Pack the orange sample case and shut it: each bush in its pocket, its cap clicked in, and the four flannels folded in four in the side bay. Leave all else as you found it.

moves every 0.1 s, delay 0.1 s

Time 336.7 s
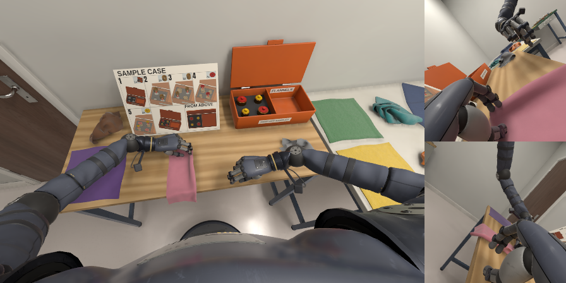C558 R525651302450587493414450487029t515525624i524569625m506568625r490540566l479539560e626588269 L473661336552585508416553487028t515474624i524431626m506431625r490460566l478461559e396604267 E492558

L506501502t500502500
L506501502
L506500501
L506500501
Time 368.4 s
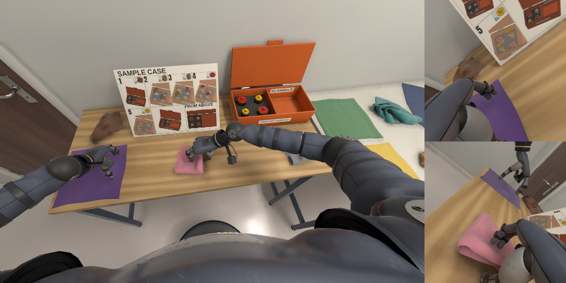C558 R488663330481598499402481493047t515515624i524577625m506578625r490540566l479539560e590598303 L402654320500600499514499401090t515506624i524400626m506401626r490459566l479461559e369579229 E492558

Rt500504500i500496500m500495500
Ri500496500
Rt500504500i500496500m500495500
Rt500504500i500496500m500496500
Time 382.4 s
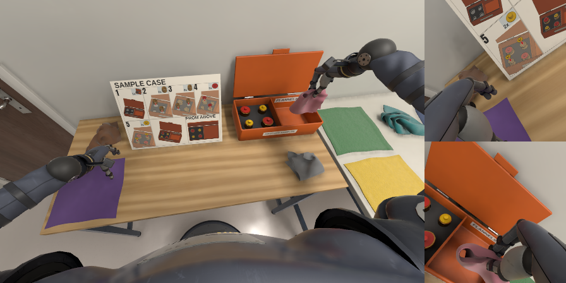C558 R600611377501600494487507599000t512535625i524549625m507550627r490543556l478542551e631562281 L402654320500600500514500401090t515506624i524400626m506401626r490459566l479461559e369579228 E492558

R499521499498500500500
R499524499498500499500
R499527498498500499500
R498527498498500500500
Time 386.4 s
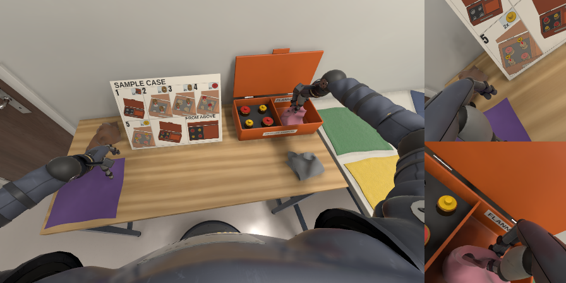C558 R598641384502599486486514598000t512535625i524549625m507550627r490543556l478542551e621575291 L402653320500600500514500401090t515506624i524400626m506401626r490459566l479461559e369579228 E492558

R502470490503500501500
R502470490503500500500
R501470491502500500500
R501470491502500501500
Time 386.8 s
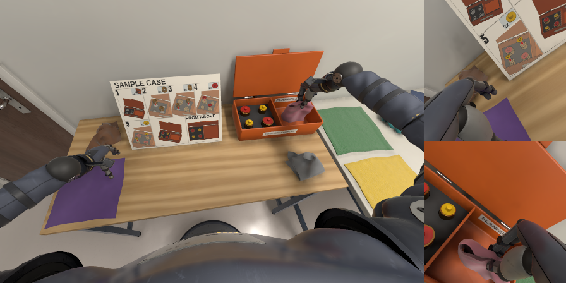C558 R599628380502600491486510599000t512535625i524549625m507550627r490543556l478542551e627569285 L402653320500600500514500401090t515506624i524400626m506401626r490459566l479461559e368579228 E492558

R501471489502500501500
R502474484
R503479480
R504487474498500500500
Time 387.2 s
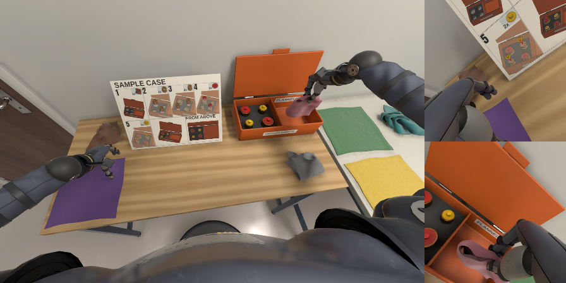C558 R599616375501600493487507599000t512535625i524549625m507550627r490543556l478542551e632563278 L402653320500600500514500401090t515506624i524400626m506401626r490459566l479461559e368579228 E492558

R504494471496500500500
R504499471495500499500
R503504472494500499500
R503513479494500500500
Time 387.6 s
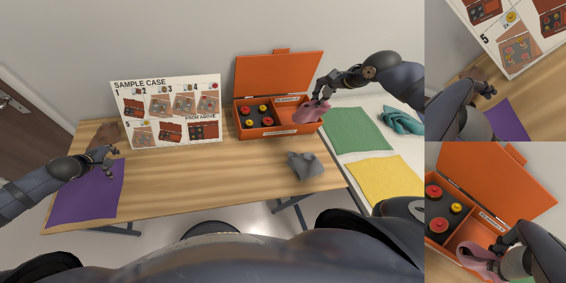C558 R601614363502599488487512598000t512535625i524549625m507550627r490543556l478542551e635557270 L402653320500600500514500401090t515506624i524400626m506401626r490459566l479461559e368579229 E492558

R502522487494500500500
R501522493495500500500
R500518496496500499500
R501509498
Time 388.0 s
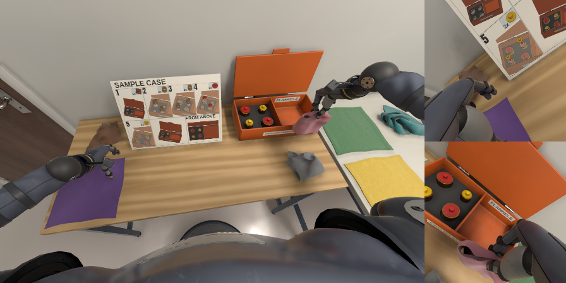C558 R602622357502598480487520597000t512535625i524549625m507550627r490543556l478542551e635558270 L402653320500600500514500401090t515506624i524400626m506401626r490459566l479461559e368579228 E492558

R500503499
hold
hold
hold
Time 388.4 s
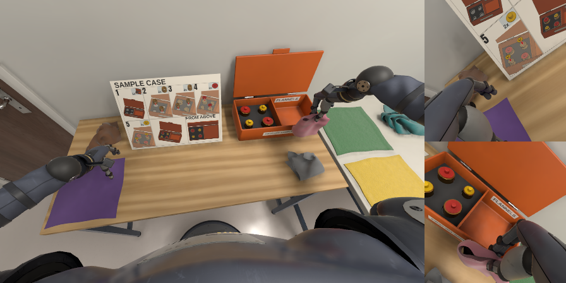C558 R602624357503598479487521597000t512535625i524549625m507550627r490543556l478542551e635558271 L402653320500600500514500401090t515506624i524400626m506401626r490459566l479461559e369579229 E492558

hold
hold
hold
hold
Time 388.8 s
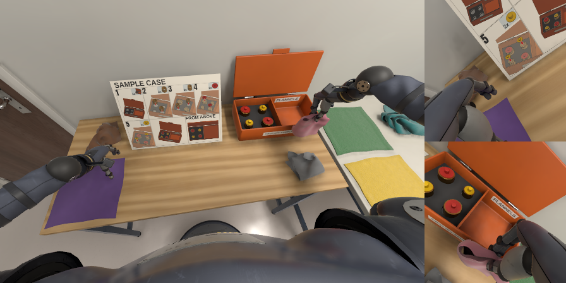C558 R602624357503598479487521597000t512535625i524549625m507550627r490543556l478542551e635558270 L402653320500600500514500401090t515506624i524400626m506401626r490459566l479461559e368579228 E492558

hold
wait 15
R501503495499500500500
R501507492497500500500
R501511495495500500500
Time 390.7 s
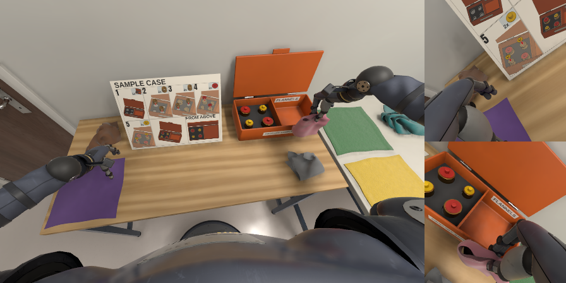C558 R602624355503598478487522597000t512535625i524549625m507550627r490543556l478542551e635558270 L402653320500600500514500401090t515506624i524400626m506401626r490459566l479461559e369579228 E492558

R500512503494500499500
R498510512494500499500e491513520
R497506518494500499500
R497502520496500499500
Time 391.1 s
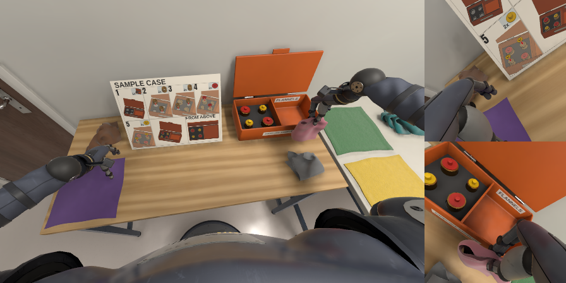C558 R602629357504595470487530595000t512535625i524549625m507550627r490543556l478542551e632563277 L402653320500600500514500401090t515506624i524400626m506401626r490459566l479461559e368579228 E492558

R497501520497500499500
R497499519497500499500
R497499520497500500500
R497502520497500500500
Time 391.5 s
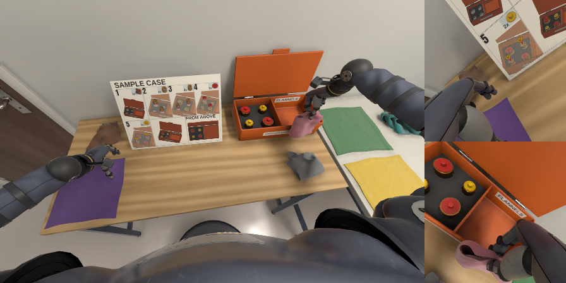C558 R600629366505594465487535593000t512535625i524549625m507550627r490543556l478542551e626568286 L402653320500600500514500401090t515506624i524400626m506401626r490459566l479461559e368579229 E492558

R497504520498500499500
R497506519498500499500
R498508517498500499500
R498509516
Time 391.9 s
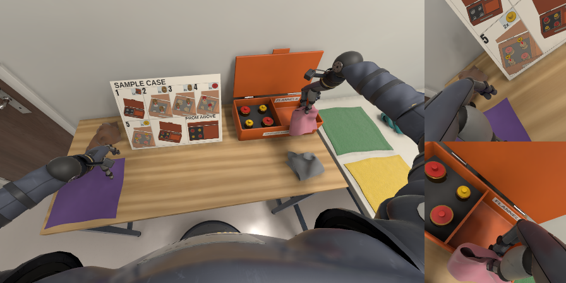C558 R599631374505592461488539591000t512535625i524549625m507550627r490543556l478542551e620571294 L402653320500600500514500401090t515506624i524400626m506401626r490459566l479461559e369579228 E492558

R498511516499500500500
R498512516
R498514514
R498515512502500499500
